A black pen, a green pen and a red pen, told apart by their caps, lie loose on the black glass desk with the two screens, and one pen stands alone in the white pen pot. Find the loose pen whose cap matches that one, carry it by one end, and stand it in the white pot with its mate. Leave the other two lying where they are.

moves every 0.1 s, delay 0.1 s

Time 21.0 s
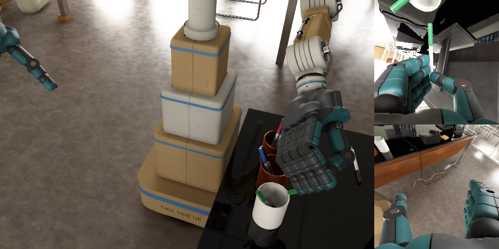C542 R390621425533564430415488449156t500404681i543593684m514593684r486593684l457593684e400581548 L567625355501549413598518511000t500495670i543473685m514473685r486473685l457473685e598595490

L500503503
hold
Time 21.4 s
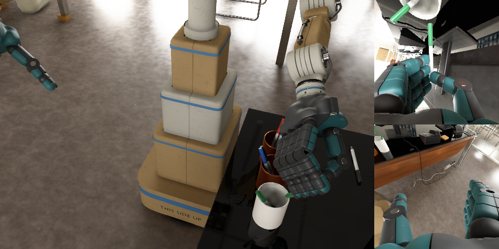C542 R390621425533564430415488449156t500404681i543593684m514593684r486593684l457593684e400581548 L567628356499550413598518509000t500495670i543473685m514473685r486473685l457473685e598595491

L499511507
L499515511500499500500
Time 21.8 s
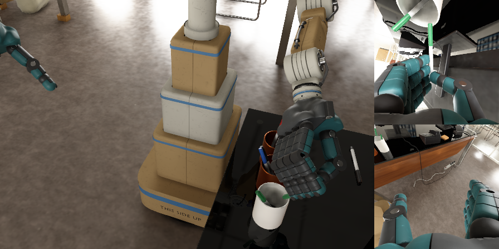C542 R390621425533564430415488449156t500404681i543593684m514593684r486593684l457593684e400581548 L566633358499550413598518510000t500495670i543473685m514473685r486473685l457473685e596596494

L498518512500498501500
L498517512
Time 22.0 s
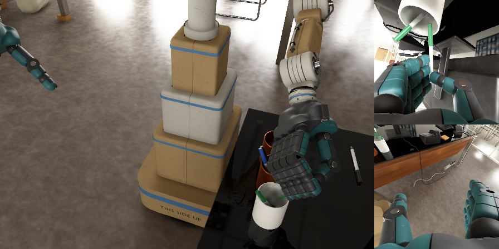C542 R390621425533564430415488449156t500404681i543593684m514593684r486593684l457593684e400581548 L566637361500550413598519511000t500495670i543473685m514473685r486473685l457473685e594597496

L498517512500499501500
L498515510
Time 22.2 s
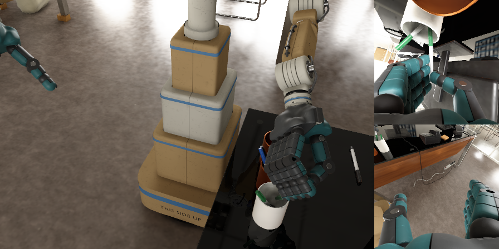C542 R389621425533564430415488449156t500404681i543593684m514593684r486593684l457593684e400581548 L565641363501550413597519512000t500495670i543473685m514473685r486473685l457473685e592598499

L498513508
L498509507
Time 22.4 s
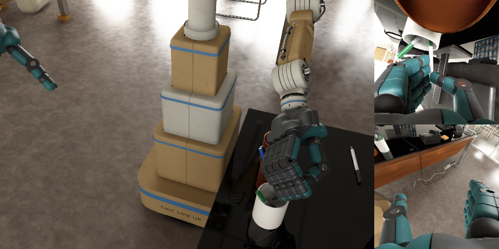C542 R389621425533564430415488449156t500404681i543593684m514593684r486593684l457593684e401581548 L564645365501550413597520512000t500495670i543473685m514473685r486473685l457473685e590599501

L499506505
L500503503
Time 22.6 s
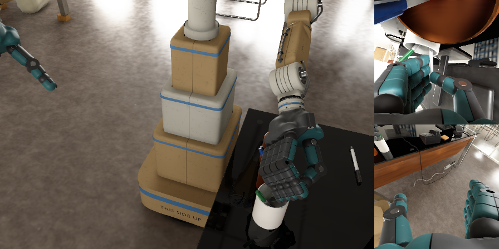C542 R389621425533564430415488449156t500404681i543593684m514593684r486593684l457593684e400581548 L564647367501550413597520512000t500495670i543473685m514473685r486473685l457473685e589599502

hold
hold
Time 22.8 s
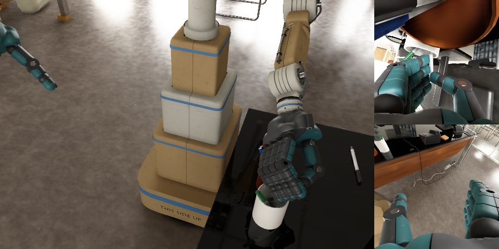C542 R389621425533564430415488449156t500404681i543593684m514593684r486593684l457593684e401581548 L563648367501550413597520512000t500495670i543473685m514473685r486473685l457473685e588599502

L500498501t500520509i500508498m500508498r500508498l500507498
L499498500t500536512i500503498m500503498r500503498l500502498
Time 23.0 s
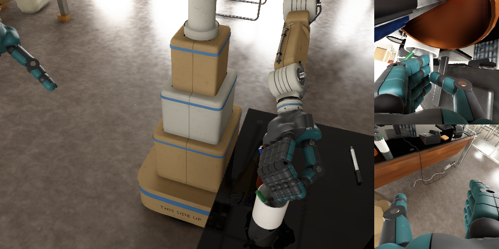C542 R389621425533564430415488449156t500404681i543593684m514593684r486593684l457593684e401581548 L563648367501550413597520512000t500495670i543473685m514473685r486473685l457473685e588599502

L499498500t500547512i500496498m500496498r500496498l500495499
L499498501t500536506i500486499m500486499r500486499l500486500
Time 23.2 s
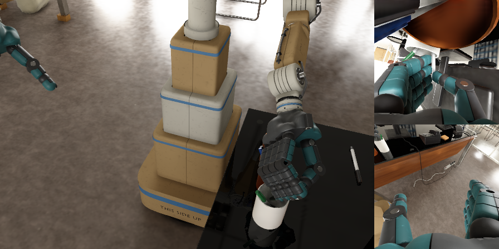C542 R389621425533564430415488449156t500404681i543593684m514593684r486593684l457593684e401581548 L563648367501550413597520512003t500507675i543478684m514478684r486478684l457478684e588599502

L499495502t500524501i500485500m500485500r500485500l500485500
L501491503498500501500t500511499
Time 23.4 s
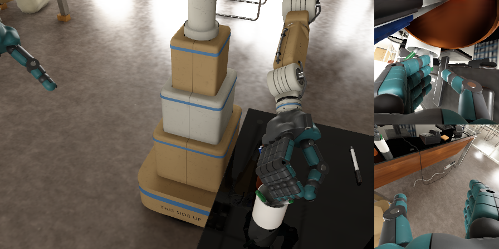C542 R389621425533564430415488449156t500404681i543593684m514593684r486593684l457593684e401581548 L563648367501550413597520512034t500531681i543471683m514471683r486471683l457471683e588599502

L501484506497500501500
L501477510496500502500
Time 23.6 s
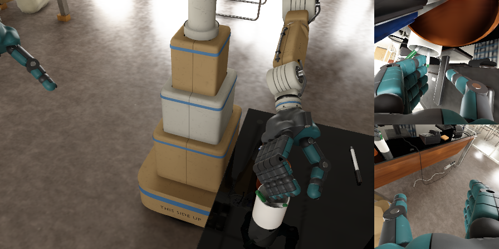C542 R389621425533564430415488449156t500404681i543593684m514593684r486593684l457593684e401581548 L562646368501549413597521512052t500540681i543463683m514463683r486463683l457463683e588599503

L501469515494501503500
L502464520493501503500
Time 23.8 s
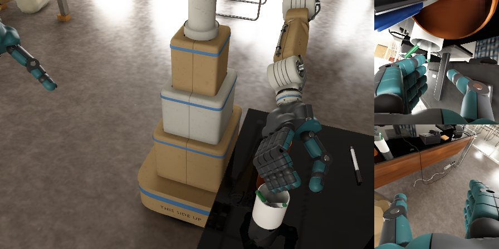C542 R390621425533564430415488449156t500404681i543593684m514593684r486593684l457593684e400581548 L562643369500547412597521512054t500542681i543462683m514462683r486462683l457462683e589599506

L501461524493500504500
L501464525494499504500
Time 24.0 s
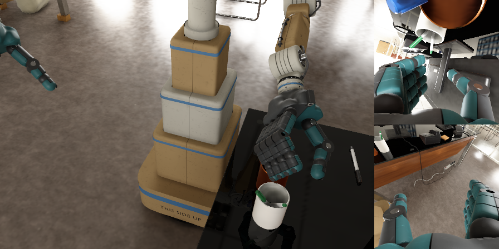C542 R390621425533564430415488449156t500404681i543593684m514593684r486593684l457593684e400581548 L563634374498542409596525510055t500542680i543461683m514461683r486461683l457461683e591599512

L501472523495499504500
L501481518496499503500
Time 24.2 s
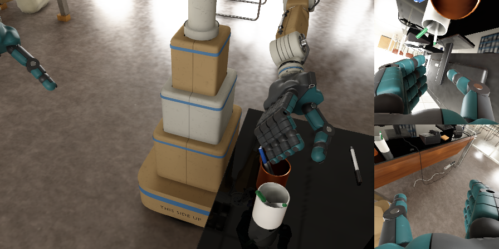C542 R389621425533564430415488449156t500404681i543593684m514593684r486593684l457593684e400581548 L563626380497538408595529509055t500542680i543461683m514461683r486461683l457461683e592598519

L501490510
L501496503499500501500
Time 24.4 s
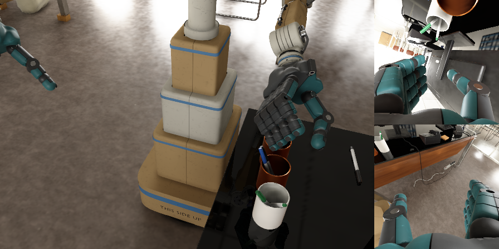C542 R389621425533564430415488449156t500404681i543593684m514593684r486593684l457593684e401581547 L562621384497536407595531509055t500542680i543461683m514461683r486461683l457461683e591597524

hold
hold
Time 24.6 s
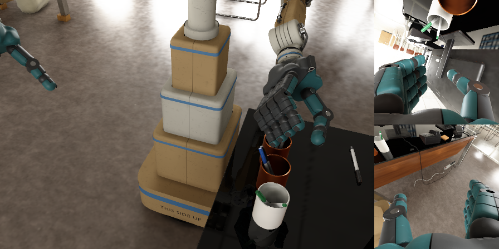C542 R389621425533564430415488449156t500404681i543593684m514593684r486593684l457593684e401581547 L562621384497535406594532509055t500542680i543461683m514461683r486461683l457461683e591597525

hold
hold
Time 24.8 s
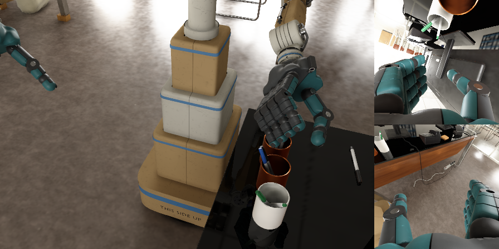C542 R389621425533564430415488449156t500404681i543593684m514593684r486593684l457593684e401581547 L562621384497535406594532509055t500542680i543461683m514461683r486461683l457461683e591597525

hold
hold
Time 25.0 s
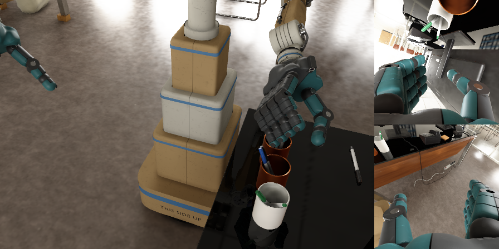C542 R389621425533564430415488449156t500404681i543593684m514593684r486593684l457593684e401581547 L562621384497535406594532509055t500542680i543461683m514461683r486461683l457461683e591597525

hold
hold
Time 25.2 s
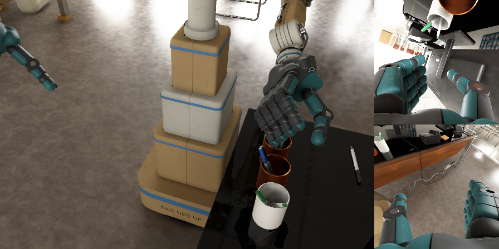C542 R389621425533564430415488449156t500404681i543593684m514593684r486593684l457593684e401581547 L562621384497535406594532509055t500542680i543461683m514461683r486461683l457461683e591597525

hold
L501499501
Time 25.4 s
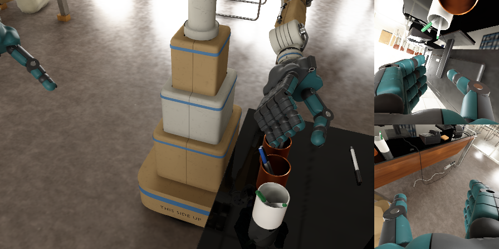C542 R389621425533564430415488449156t500404681i543593684m514593684r486593684l457593684e401581547 L562621384497535406594532509055t500542680i543461683m514461683r486461683l457461683e591597525

done
